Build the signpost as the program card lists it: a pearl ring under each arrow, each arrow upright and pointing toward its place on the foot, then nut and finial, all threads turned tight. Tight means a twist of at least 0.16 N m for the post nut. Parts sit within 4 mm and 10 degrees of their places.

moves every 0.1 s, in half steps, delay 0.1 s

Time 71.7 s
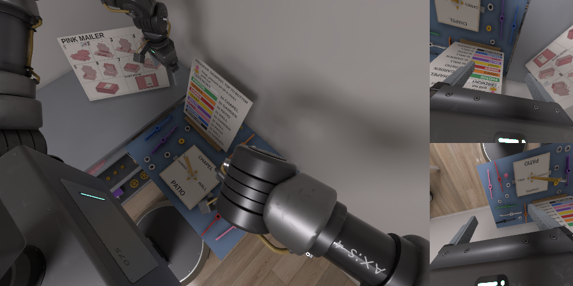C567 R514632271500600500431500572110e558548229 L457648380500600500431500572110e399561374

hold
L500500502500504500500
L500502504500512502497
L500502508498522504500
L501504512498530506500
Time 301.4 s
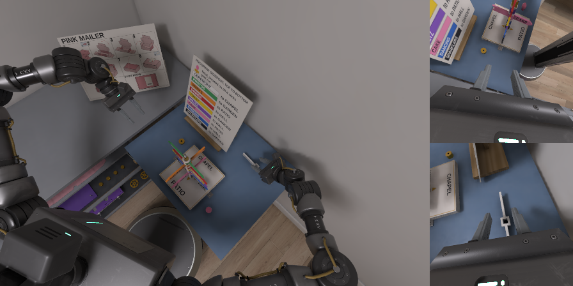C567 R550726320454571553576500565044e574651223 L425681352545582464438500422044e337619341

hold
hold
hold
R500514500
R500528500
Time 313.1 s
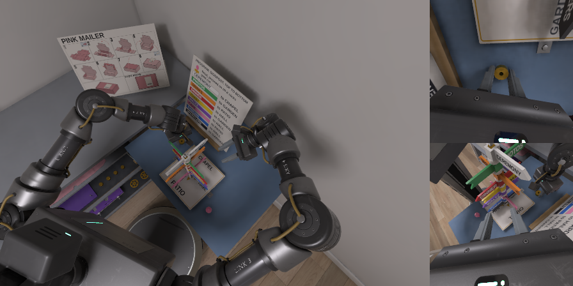C567 R508680313431571483476500597039e549612253 L461739352500600500412500452028e408637338

hold
L500490500
L500472500
L500456498
L500448494
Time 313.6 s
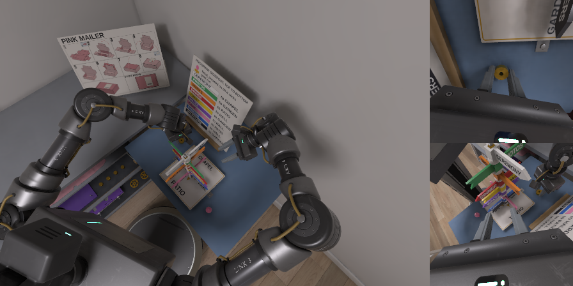C567 R508680313431571483476500597039e549612253 L461734352500600500412500452028e407634338

L503442490
L505432484500504500500
L509416474500506500500
L512402467500508500500
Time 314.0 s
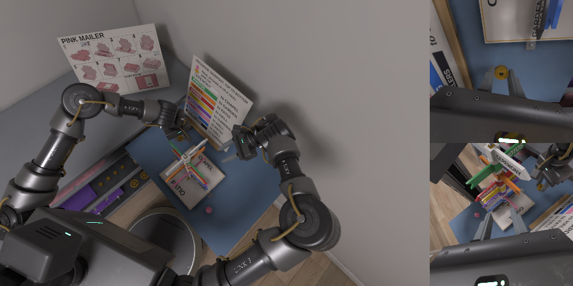C567 R508680313431571483476500597039e549612253 L462720349501600500411501454028e405624335

L512398461498508502500
L514396461498508502500
L514398459500508500500
L514398457500510500500
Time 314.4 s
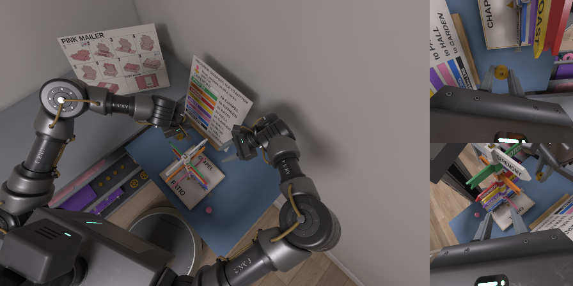C567 R508680313431571483476500597039e549612253 L465699340501600500409501459028e405610328

L514402455500510500500
L519400453500510500500
L519404449500512500500
L519406445500512500500
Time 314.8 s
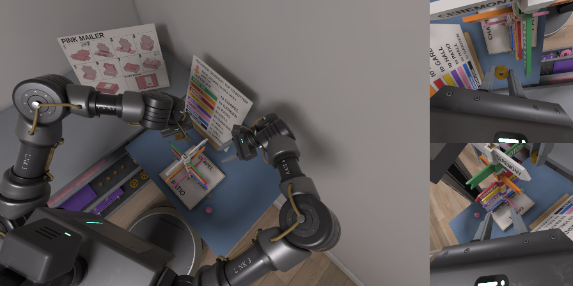C567 R508680313431571483476500597039e549612253 L468678331501600500406501466028e405598317

L519412445500512502500
L519416447498510502500
L516430455498510500500
L512448467500508500500
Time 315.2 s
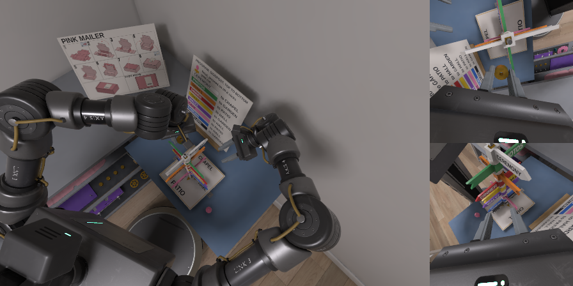C567 R508680313431571483476500597039e549612253 L472662320500600500404500474028e408589304

L507470480
L502488492500502500500
hold
hold
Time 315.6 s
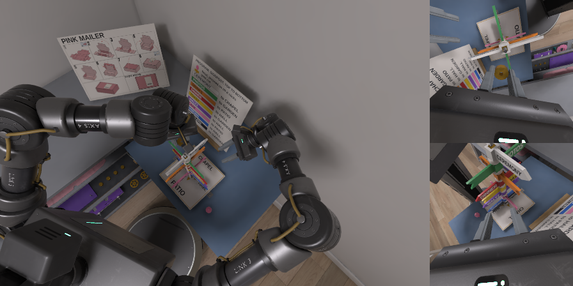C567 R508680313431571483476500597039e549612253 L473658317500600500403500476028e408587300

hold
L503502484
L508504468
L510506456
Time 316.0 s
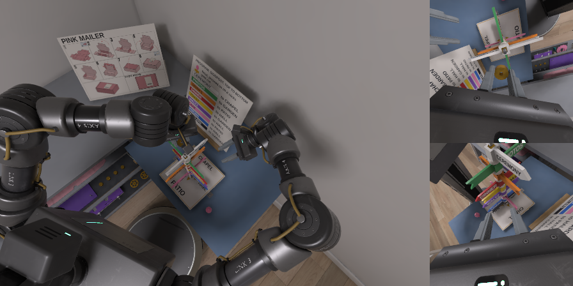C567 R507680313431571483476500597039e549612253 L474658315500600500403500476028e409587300

L510506458
L508506470
L505508482
L502512492
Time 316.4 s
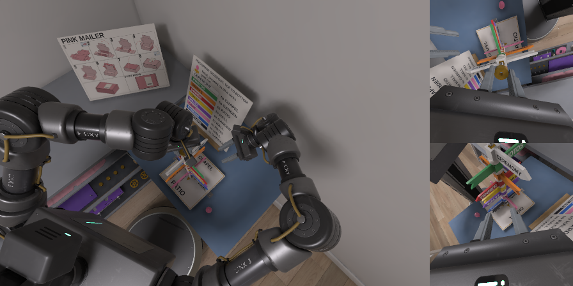C567 R508680313431571483476500597039e549612253 L476660308500600500403500476028e410587299

L500514498
L498512500
L498514500
L500514500
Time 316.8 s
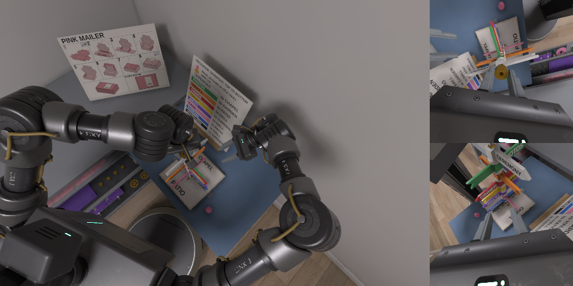C567 R508680313431571483476500597039e549612253 L476662308500600500403500476028e410588301

L500516500
L500516500
L500516500
hold
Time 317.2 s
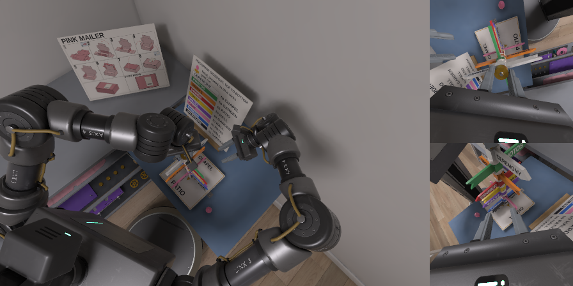C567 R508680313431571483476500597039e549612253 L476666308500600500403500476028e410590303

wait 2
L500502500
L500500500500504500500
L500500500500528500500
L500500500500556500500
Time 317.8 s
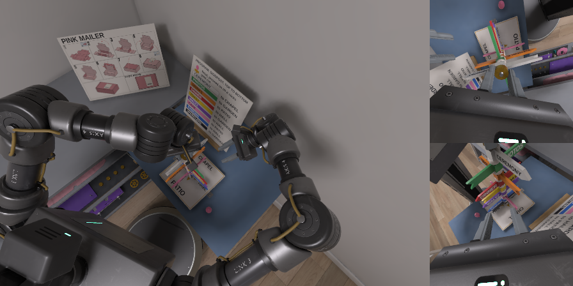C567 R507680313431571483476500597039e549612253 L476666308500600500402500478028e410589302

L500500500500572500500
L500500500500570500500
L500500500500546500500
hold
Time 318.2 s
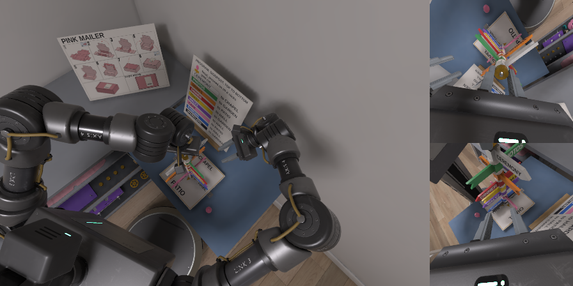C567 R507680313431571483476500597039e549612253 L476666308500600500403500525028e409587300

hold
hold
L500500500500500500513
hold
hold
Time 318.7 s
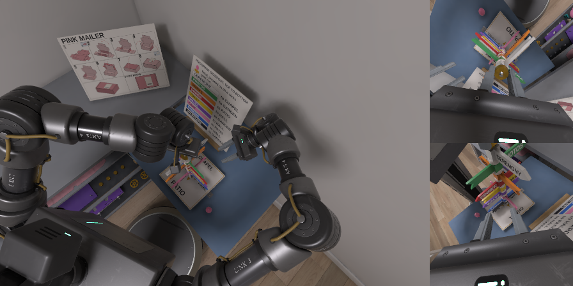C567 R507680313431571483476500597039e549612253 L476666308500600500404500528032e409587300

hold
L498500500500476500500
L498500500500436500500
L500500500500404500500
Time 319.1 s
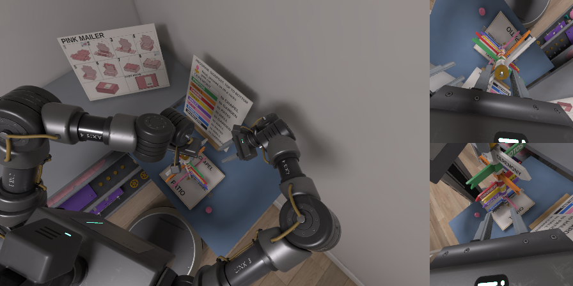C567 R508680313431571483476500597039e549612253 L476666308500600500401500517041e410588301

L500500502500392500500e509524526
L500500500500390500500e505516518
L500500500500392500500
L500498500500392500500e502502502
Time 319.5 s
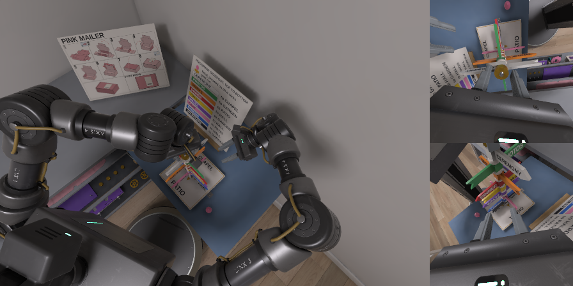C567 R508680313431571483476500597039e549612253 L476666308500600500417500445041e411591305

L498500500500392500500e498498498
L498500500500392500500
L500500500500390500500e500500502
L500500500500390500500e498496496
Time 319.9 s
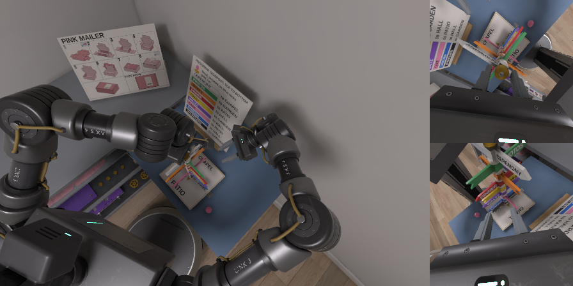C567 R508680313431571483476500597039e549612253 L476666308500600500478500402041e411592305

L500500500500392500500e498494494
L500498498500392500500e500500500
L500498500500390500500e500500500
L498500500500390500500e500500500
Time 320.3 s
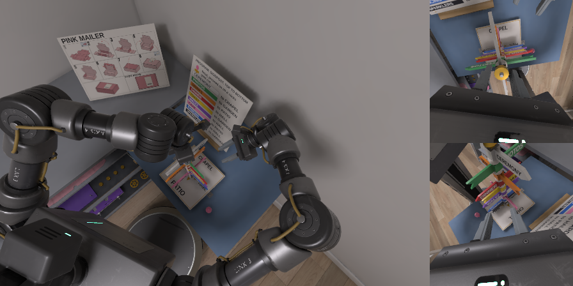C567 R508680313431571483476500597039e549612253 L476665308500600500553500415041e411591305

L498500500500392500500e500502500
L500500500500392500500e500500500
L500500500500390500500e500500500
L500500500500390500500e500500500
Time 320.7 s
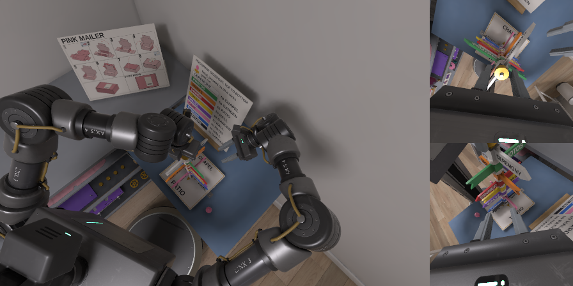C567 R508680313431571483476500597039e549612253 L476666308500600500597500476041e411591304

L500500500498392500500e500500500
L500500500498392500500e500500500
L498498500500390500500e500500500
L498500498500390500500e500498498
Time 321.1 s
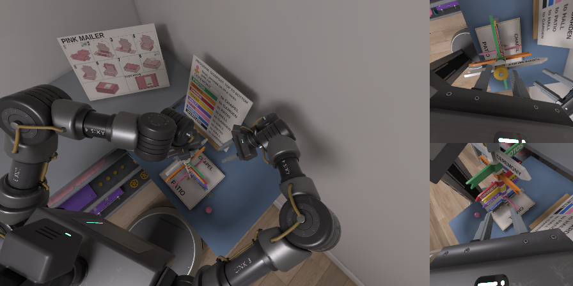C567 R508680313431571483476500597039e549612253 L476666308500600500586500550041e411591305

L500500498500390500500e500500500
L500500500500392500500e502500500
L500500500500392500500e500500500
L500500500500410500500
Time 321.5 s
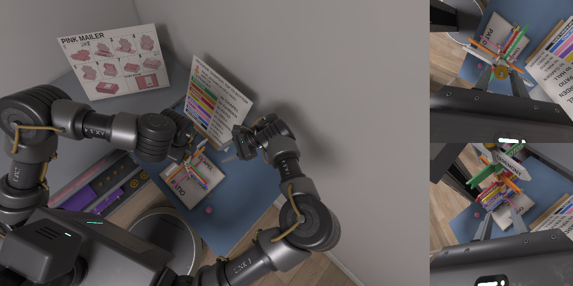C567 R508680313431571483476500597039e549612253 L476666308500600500527500596041e411591304

L498500500498442500500
L500500500498472500500
L500500502500490500500
hold
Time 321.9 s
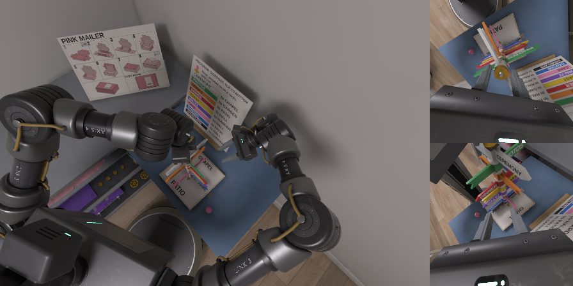C567 R508680313431571483476500597039e549612253 L476666308501600500489501599041e411592306

hold
L498500498500500500460
hold
hold
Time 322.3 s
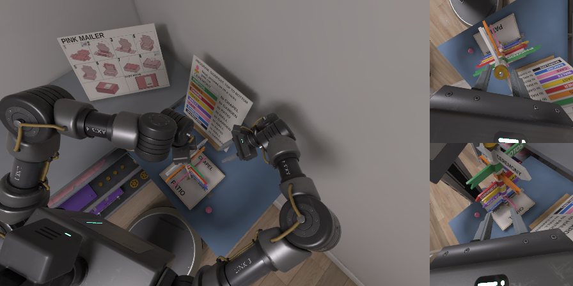C567 R508680313431571483476500597039e549612253 L476666308500600500489500599038e411592306

L500500500
hold
hold
L500500500500524500500
L500500500500566500500e495484484
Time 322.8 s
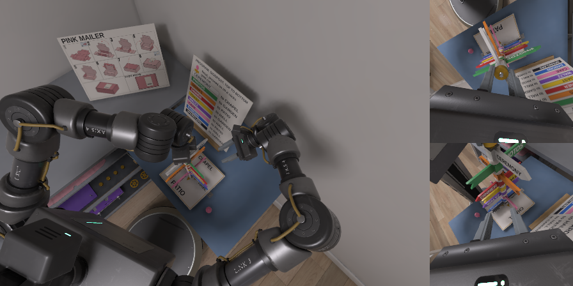C567 R508680313431571483476500597039e549612253 L476666308500600500490500600028e411592306

L500500500500598500500
L500500500500610500500
L500500500500610500500
L502500500500610500500e493480474
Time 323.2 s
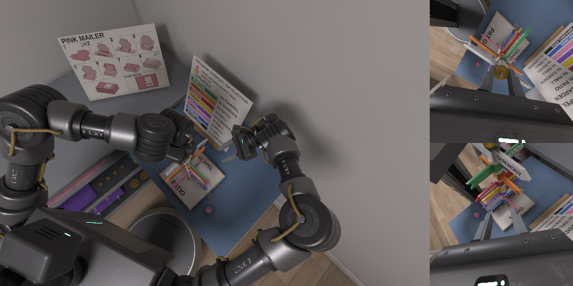C567 R507680313431571483476500597039e549612253 L476666308500600500555500584028e410588301

L502500500500610500500
L500500500500612500500
R502500500 L500500500500610500500
L500500500500612498500
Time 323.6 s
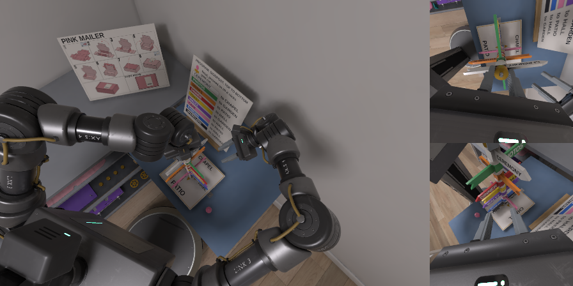C567 R507680313431571483476500597039e549612253 L476666308500600500598500520028e409585296

L500500500500610498500e495484472
L500500500500612500500e499488476
L500500500502608500500e499494490
L500500500500610498500
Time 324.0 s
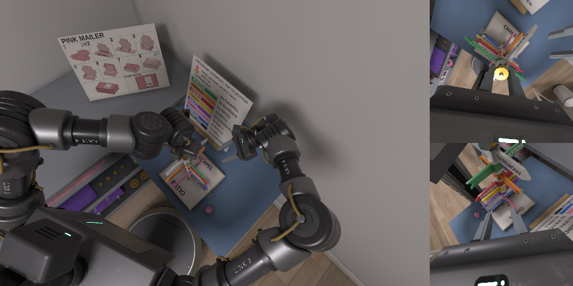C567 R508680313431571483476500597039e549612253 L476666308500600500584500446028e408583292

L498500500500612498500e498500500
R498500500 L498500500500612500500e498502504
L498500500500610500500e498502508
L498500500500610500500e498500502
